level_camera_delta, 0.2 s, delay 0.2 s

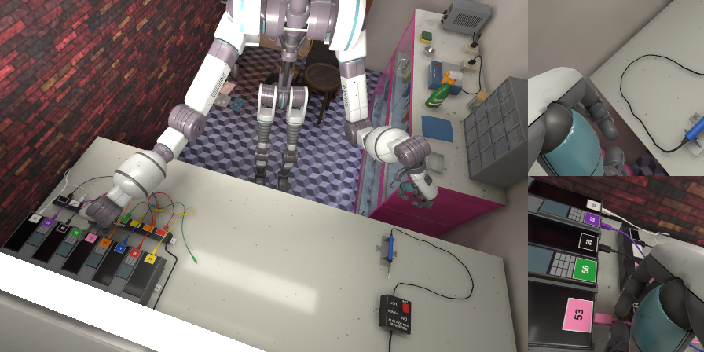R -610 1045 349, -8 99 -15, -81 2 59, 0, tips 24 43 133, 27 74 135, 9 54 90. L 611 902 426, 1 100 0, -84 1 53, 3, tips 24 -41 133, 27 -75 135, 9 -55 93. Base. Camera 1102, 4 86 50, 100 -5 0

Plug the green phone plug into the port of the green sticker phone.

R500495500500500500503t501498500i500501500m500500502 L500500500500500500499t500500501i500500501m500500501 B500500500
